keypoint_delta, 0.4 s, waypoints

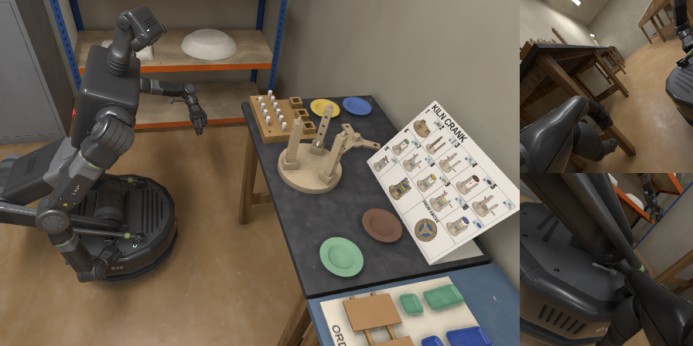R -490 1437 773, -4 97 23, 24 -22 95, 96, tips 6 -25 116, 26 137 104, 5 41 63, -10 41 60, -22 40 55. L -187 1217 1399, 21 88 -43, -39 47 79, 21, tips 15 -29 125, 23 -65 125, 6 -65 125, -10 -40 66, -21 -39 59. Base. Camera 1669, 8 73 68, 99 -11 0

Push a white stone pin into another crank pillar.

R500499496t500500500i499494505m500500501r500500500l500500500 L500500500498502503502498496t500500500m500500500r500501500l500500500 B500500500
